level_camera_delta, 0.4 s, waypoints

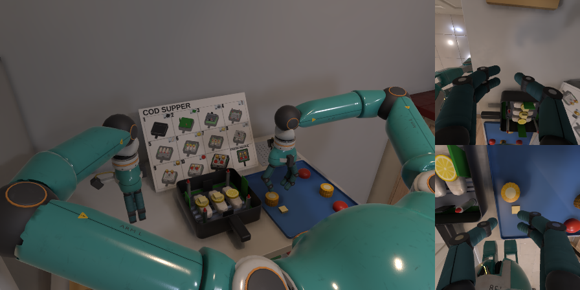R 194 603 752, 0 100 0, 92 0 39, 33, tips 0 -26 146, 12 25 146, -12 25 147. L -208 548 578, 1 100 0, -40 0 92, 24, tips 0 20 145, 12 -20 147, -12 -20 146. Base. Camera 712, 0 52 86, 100 0 0

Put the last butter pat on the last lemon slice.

R526551496500501500499t500500500i500500500m500500500 L500500500500500500501t500500500i500500500m500501500 B500500500
